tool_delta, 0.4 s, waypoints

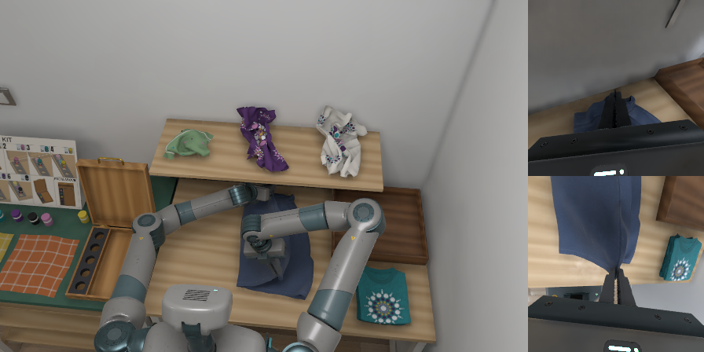R 26 1472 816, 28 96 -3, 95 -29 -12, 7. L 14 1535 1238, 50 59 64, 86 -25 -44, 3. Base. Camera 1637, -1 76 64, 100 1 0

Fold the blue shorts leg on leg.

R500533560483500498499 L488521531500500500497
